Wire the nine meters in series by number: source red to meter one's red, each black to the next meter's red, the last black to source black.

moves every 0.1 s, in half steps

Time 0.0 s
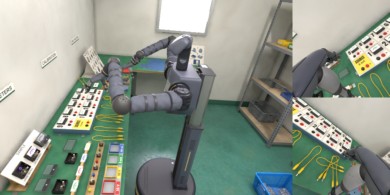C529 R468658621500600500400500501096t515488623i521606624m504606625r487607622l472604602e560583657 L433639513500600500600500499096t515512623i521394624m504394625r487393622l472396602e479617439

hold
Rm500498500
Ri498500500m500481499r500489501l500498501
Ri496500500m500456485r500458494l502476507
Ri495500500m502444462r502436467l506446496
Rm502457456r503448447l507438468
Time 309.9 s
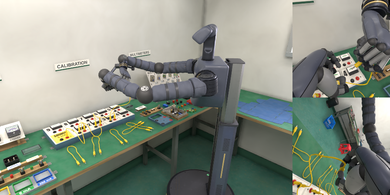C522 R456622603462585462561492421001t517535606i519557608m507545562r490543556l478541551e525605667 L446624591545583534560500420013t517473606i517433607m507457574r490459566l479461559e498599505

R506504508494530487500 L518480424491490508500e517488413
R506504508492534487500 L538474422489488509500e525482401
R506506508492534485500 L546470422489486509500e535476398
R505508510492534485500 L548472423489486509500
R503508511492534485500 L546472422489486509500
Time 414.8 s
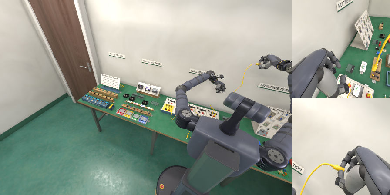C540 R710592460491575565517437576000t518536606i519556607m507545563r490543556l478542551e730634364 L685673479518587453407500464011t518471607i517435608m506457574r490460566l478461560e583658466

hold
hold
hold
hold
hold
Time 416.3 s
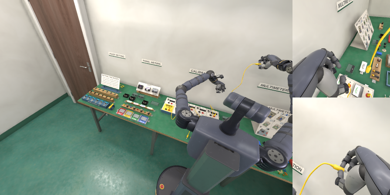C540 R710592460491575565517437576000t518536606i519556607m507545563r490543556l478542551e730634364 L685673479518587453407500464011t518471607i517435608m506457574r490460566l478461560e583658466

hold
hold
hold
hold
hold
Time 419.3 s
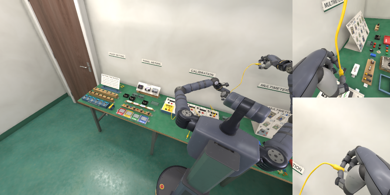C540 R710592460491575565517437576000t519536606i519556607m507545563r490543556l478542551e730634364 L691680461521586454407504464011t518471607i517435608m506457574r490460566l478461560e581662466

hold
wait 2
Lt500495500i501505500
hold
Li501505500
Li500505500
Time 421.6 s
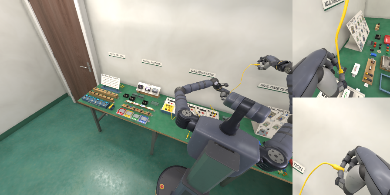C540 R710595461491576564516438577000t519536606i519556607m507545563r490543556l478542551e730635365 L691682463521586454407504464001t517466606i518443609m506457564r490459558l478459552e581663466

R497558538490496505500 L496550540499500499500
R498574550489496506500 L496562548
R498582552487494505500 L497568551m500499499r500499499
R498584547486494506500 L496572545
R497584538486496506500 L497574536
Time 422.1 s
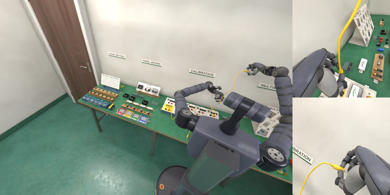C540 R709613472484582555516447583000t519536606i519556607m507545563r490543556l478542551e728643370 L690697474521586453407504464001t517466606i518443609m506455563r490458556l478459551e582671465

R500584527486496506500 L498576523e501530493
R501586517486494506500 L499578513
R500588508488494508500e507540498 L499580507
R500588506486494506500t500518491i505480482e507538495 L500582503
R503586506486494506500e506538497 L500578503
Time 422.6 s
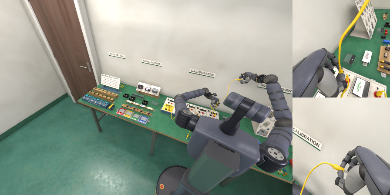C540 R709639477476587542514460591000t518536606i519556607m507545563r490543556l478542551e729654371 L690721478521586454407504464001t517466606i518443609m506455562r490458556l478459551e583681462

R502582504486494506500e501536499 L500574503
R502570504489496506500e500532500 L499564501t503477485i505522483r500499499
R500548503492496503500e499520501 L499544501
R499528501496498502500e500510500 L499524501
L500510500
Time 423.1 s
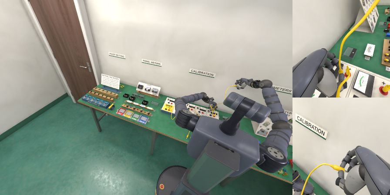C540 R709653478472589535512468594000t517536606i519556607m507545563r490543556l478542551e729661371 L690733478521586454407504464001t517465606i519443609m506455562r490457556l478459551e584687460

hold
R501498499
hold
hold
hold
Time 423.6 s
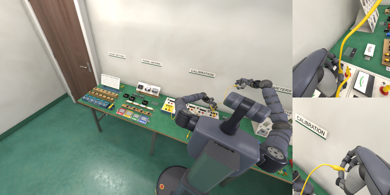C540 R709653477472589535512467594000t517536606i519556607m507545563r490543556l478542551e729661371 L690733478522586454407504464001t515465606i519443609m506455562r490457556l478459551e585688459

hold
hold
hold
hold
R499510499 L499510499
R499524499 L498522496
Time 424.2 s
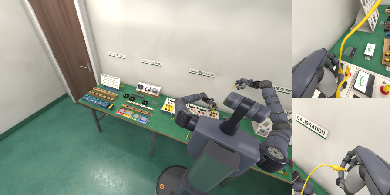C540 R708654477472589535512467594000t517536606i519556607m507545563r490543556l478542551e729661371 L689735478521586454407504464001t515465606i519443609m506455562r490457556l478459551e585688459

R500540497 L498530496499500501500
R500546497 L500530497
R500542497 L501524499
R501530499 L500516500
R499516499t503518491
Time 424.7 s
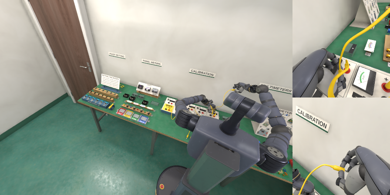C540 R709663477472589535512467594000t517536606i519556607m507545563r490543556l478542551e730668368 L689741478521586453407503464001t515465606i519443609m506455562r490457556l478459551e586691458

R499506499
hold
hold
hold
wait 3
L500500500
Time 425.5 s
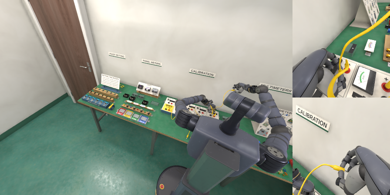C540 R709664477472589535512467594000t517536606i519556607m507545563r490543556l478542551e730669368 L689741478521586453407503464001t515465606i519443609m506455562r490457556l478459551e586691458

L500504500
L500508500
L500508500
L500508500t506478486i505523482
L499508499
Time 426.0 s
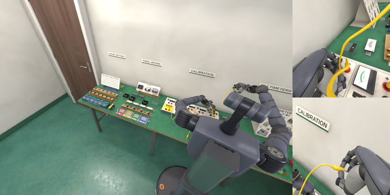C540 R708664477472589535512467594000t517536606i519556607m507545563r490543556l478542551e730669368 L689742478521586453407503464001t515465606i519443609m506455562r490457556l478459551e586692457

L499510499
L500508500
L500508500
L500510500
L500512500
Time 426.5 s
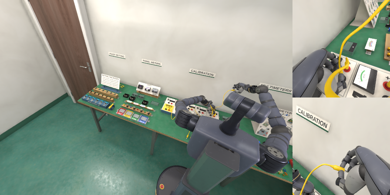C540 R708664477472589535512467594000t517536606i519556607m507545563r490543556l478542551e730669368 L689743478521586453407503464001t516465606i519443609m506455562r490457556l478459551e587692457

hold
L499512499
L499514499
hold
L500508500
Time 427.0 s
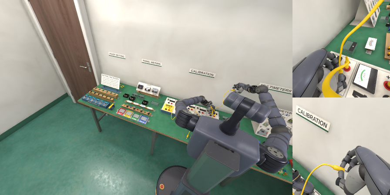C540 R708664477472589535512467594000t517536606i519556607m507545563r490543556l478542551e730669368 L689744478521586453407503464001t516465606i519443609m506455562r490457556l478459551e587693457

L500510500
hold
hold
hold
Rt504518491
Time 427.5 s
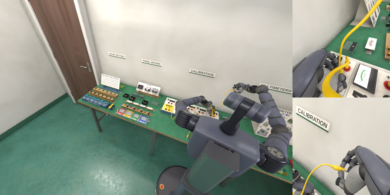C540 R708664477472589535512467594000t517536606i519556607m507545563r490543556l478542551e730669368 L689744478521586453407504464001t517465606i519443609m506455562r490457556l478459551e587693457

hold
hold
L499514499
L499518499
L499520499
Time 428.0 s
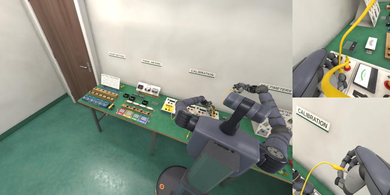C540 R708664476472589535512467594000t519536606i519556607m507545563r490543556l478542551e730669368 L689745478522586454407504464001t518465606i519443609m506455562r490457556l478459551e587693456

L501520499
L500520497
L500520497
R504502504499500501500 L500522497
hold
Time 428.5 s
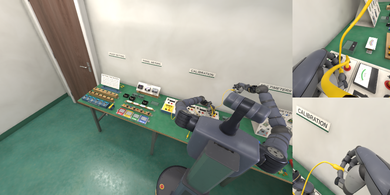C540 R708664476472589535512468594000t519536606i519556607m507545563r490543556l478542551e730669368 L689745478522586454407504464001t519465606i519443609m506455562r490457556l478459551e587693456

R503502503 L500522497
L500524497
hold
hold
hold
hold
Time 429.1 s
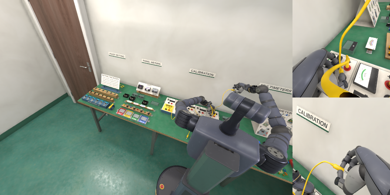C540 R708664476472589535512467594000t520536606i519556607m507545563r490543556l478542551e730669368 L689745478522586454407504464001t519465606i519443609m506455562r490457556l478459551e588694456

L503502500t501481490i504519487
L500502497t501486494i503514492
L501504496t500495498i501505498
Lt500501500i500499500
Rt500518490 Lt500502500i500498500
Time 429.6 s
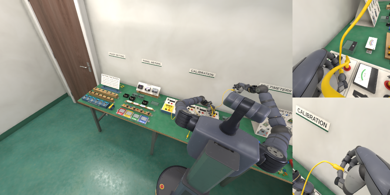C540 R709664477472589535512468594000t520536606i519556607m507545563r490543556l478542551e730668368 L689745478521586453407503464002t518466606i519443609m506455562r490457556l478459551e587693456

Lt501504501i500496500
Lt501504500i500496500
hold
Lt499499499i499497499m500501505r500502504l500501502
L500498500m500502507r500501504l501502505
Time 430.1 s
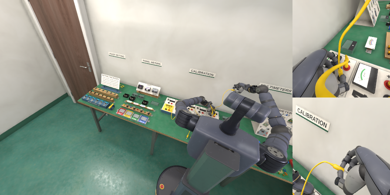C540 R709664477471589535512468594000t519536606i519556607m507545563r490543556l478542551e730668368 L690746478521586453407503464009t519470606i518439609m506455562r490457556l478459551e587694456

L500492500510500504500t499499500m500501508r500502507l500501504
L501486501519500509500m500500506
L499480501525500512500t499500501m500500505r500500504l500500502
L499478501526500513500m500500502r500500502
L500480500526500513500m500500502r500500502
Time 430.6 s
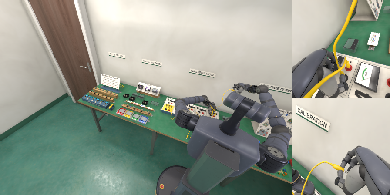C540 R709664477471589535512468594000t519536606i519556607m507545563r490543556l478542551e730668368 L689742479514594468407502464007t518469606i518437608m506457573r490459564l478460557e585688459

L501484501522500512500l500500502
L500492500r500500502
L500496500503500503500
Ll501500501
Lt500496500i500504500l501501501
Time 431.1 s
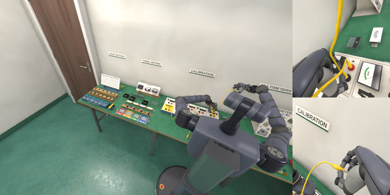C540 R709664477471589535512468594000t519536606i519556607m507545563r490543556l478542551e730668368 L689740479509597477407500464007t517469607i518437608m506457574r490459566l478460559e586684460

Lt500495500i501505500
Li501505500
Li501505500
Li500505500
Lt500499500i500505500
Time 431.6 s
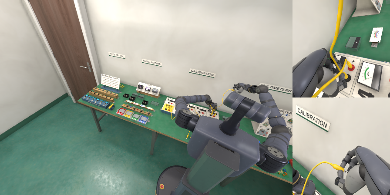C540 R709664477471589535512468594000t519536606i519556607m507545563r490543556l478542551e730668368 L689740479509597477407500464000t517464607i519444608m506457574r490459566l479461559e586684460

Lt500498500i500505500
Lt500497500i501505499
Lt500500499i500501500
Lt501497498i501504498r500500499
Lt501496497i501506496m500500498r500500497l500499498
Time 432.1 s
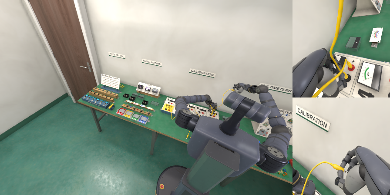C540 R709664477471589535512468594000t519536606i519556607m507545563r490543556l478542551e730668368 L689740479509597477407500464000t518463607i519447608m506457574r490459566l479461559e586684460

Li501505497m500500497l500500497
Li501505497m500500497r500500497
Lt500495498i501506497m500500497r500500497l500500498
Lt500494497m500500497r500500497l501499498
Li501507496m500500497r500500497l501499498
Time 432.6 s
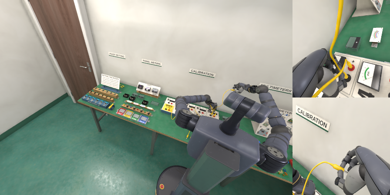C540 R709664477471589535512468594000t519536606i519556607m507545563r490543556l478542551e730668368 L689740479509597477407500464000t518464606i519448608m507456569r490459561l479460555e586684460

Lt501493497m500500497l501499498
Lt501492496i502508495m500500497r500499497l500499498
hold
L499506499t501491496i502509495m500500497l500499498
L499512499i499508495r499499498
L499518499
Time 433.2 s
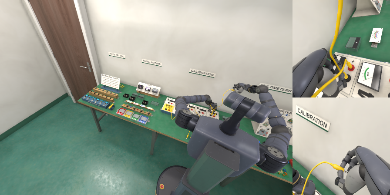C540 R708664477472589535512468594000t519536606i519556607m507545563r490543556l478542551e730668368 L689740479509597477407500464000t517463606i519448608m507456564r490458558l479459552e586685460

L500524500m500499498l500499499
L499530501
L497532500
L497532497
Rt500518490 L497536497
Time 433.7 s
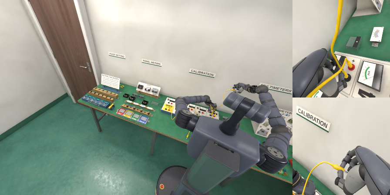C540 R708664476472589535512468594000t519536606i519556607m507545563r490543556l478542551e730668368 L689742480510597478407501464000t517464606i520448607m507455563r490458557l478458551e586686460

L500540494
L500544494
L498546493e504510496
hold
hold
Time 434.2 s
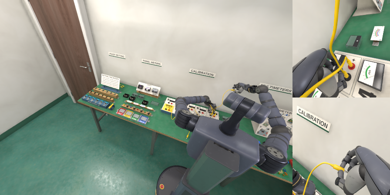C540 R708664476472589535512468594000t518536606i519556607m507545563r490543556l478542551e730669368 L689743480511597477407502464000t517464605i520448606m507455563r490458557l478458551e586686460

hold
hold
hold
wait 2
L500520492
L500504492t501493498i501506498r500499499
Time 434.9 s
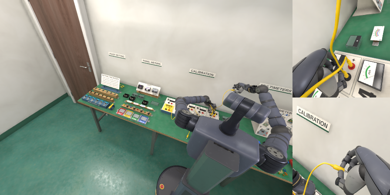C540 R708664476472589535512467594000t518536606i519556607m507545563r490543556l478542551e730669368 L689743480510597477407502464000t517464605i520448606m507455563r490458557l478458551e586686460

L502502491t500498499i500502499
L502502491t500502499i500500499r500501500
L502500491t500503499i499498499r500501500
L501498496t501505501i500496500
L496492507t501505502i500495500
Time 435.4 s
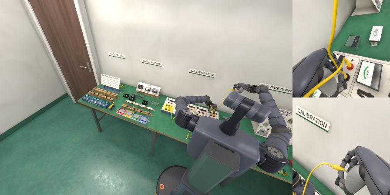C540 R709664477472589535513468594000t518536606i519556607m507545563r490543556l478542551e730668368 L689743479509597477407500464000t517466605i520446606m507455563r490458556l478458551e586685460

L494486519t500506501i499490500m500501505r500501502l501502503
R497500503 L488468527504504498500t500503500i498491501m500501506r500501506l500501503
R497500500 L486446530508510497500m500499507r500501505l500501504
R500500497 L488422527511516494500i499497501m500500506l500501502
L491408522514522494500m499500505r500500502l501503504
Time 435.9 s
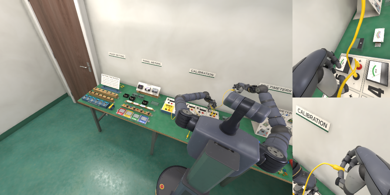C540 R708664477472589535512468594000t518536606i519556607m507545563r490543556l478542551e730668368 L686732486510598482405504471011t517472606i518435608m507456570r490459562l478459555e584681462

R499502499 L489404512517526494500m499501504r500500502l501502503e484456515
R492506500499498501500 L483408504518528492500r500500502l501501504
R482512499494494503500 L474420493518530492500m500500501r500500502l500500502
R474518498492492506500 L468430484518530492500r500500502
R470520497492492506500 L465440479520530494500r500500502
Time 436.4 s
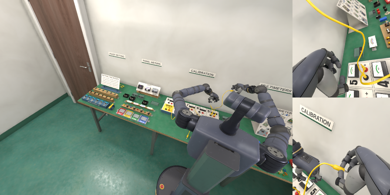C540 R706666476469590531510470595000t518536606i519556607m507545563r490543556l478542551e729669369 L682710486513599494401512495011t517472606i518434608m506457574r490460564l479462559e576672465

R469522496493490507500 L464442477521532492500l500499500
R469522496492490509500 L464442475519532491500t500500501
R470524497490490507500 L464444475519532491500
R469522499490490507500 L464444475518530492500
R467522497490490507500 L462444476518530492500e462478500
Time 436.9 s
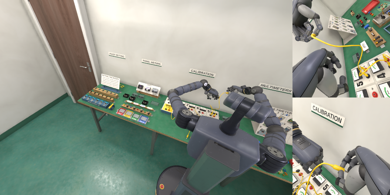C540 R698672475461589521504478598000t518536606i519556607m507545563r490543556l478542551e727672372 L673695481521597508405518526011t517472607i518434608m506456574r490460566l478461559e565669466

R469522496492490506500 L462444476520532494500
R470522497492492506500 L462444476521532492500
R469524499490492507500 L465446476519530491500
R467524497490490507500 L468454479518530492500
R467524497490490507500 L481466482520532494500
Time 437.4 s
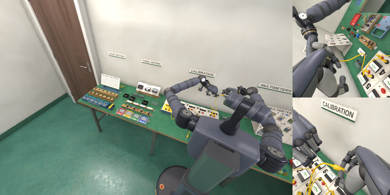C540 R688679474453588509496488599000t518536606i519556607m507545563r490543556l478542551e723674374 L663679474534592519420517557011t517472607i518434608m506456574r490460566l478461559e557665465

R470522497492490506500 L494480486520532494500
R470522497492490506500 L507494487518532492500
R470524497490492507500 L512504490519530491500
R469524499490492507500 L514508491519530491500
R469522499493490507500 L512506492521530492500
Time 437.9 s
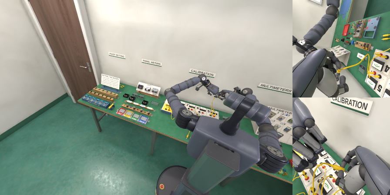C540 R679685473447585498488495599000t518536606i519556607m507545563r490543556l478542551e720677378 L664677471547585524441510580011t517472607i518434608m506456574r490460566l478461559e559667465

R470520497493490507500 L514506494521530492500
R474518495492492506500 L514506494521530492500
R483514498493494505500 L515506492518530492500
R487508499 L512506492517528494500e517498502
L508504494514522494500
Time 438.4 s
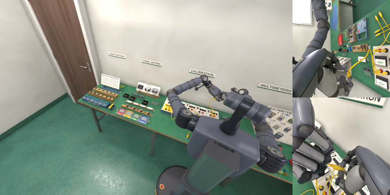C540 R674689472444582489481500598000t518536606i519556607m507545563r490543556l478542551e716679380 L668678470558577524463499593011t517472607i518434608m506456574r490460566l478461559e564668466

L506500497510514495500
R500500500
hold
R500500500 L500502500
hold
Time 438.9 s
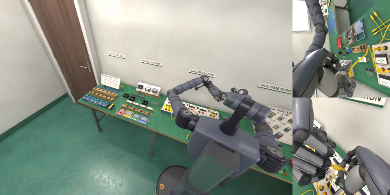C540 R673689472444582489482500598000t518536606i519556607m507545563r490543556l478542551e716679380 L669678469562574523471494596011t517472607i518434608m506456574r490460566l478461559e565668466

hold
hold
hold
L504506501500502500500
L509512502500504497500
L513522504498504496500
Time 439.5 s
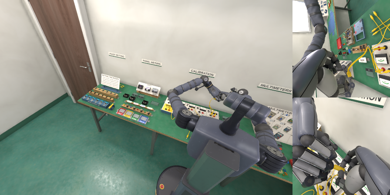C540 R673689472444582490482500598000t518536606i519556607m507545563r490543556l478542551e716679380 L670680470563574522472494596011t517472607i518434608m506456574r490460566l478461559e566669466

L516526504498504496500
L511526502498504496500
L507520501
L501516501
L499510501
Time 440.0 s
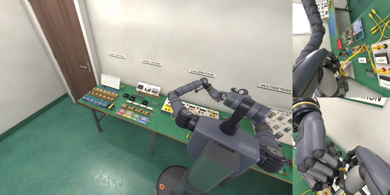C540 R673689472444582490482500598000t518536606i519556607m507545563r490543556l478542551e716679380 L673686470566573520475496597011t517472607i518434608m506456574r490460566l478461559e567673465

L497504500
hold
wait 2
L501500501
L502502504t500496500i500504500
Lt500495500i500505500
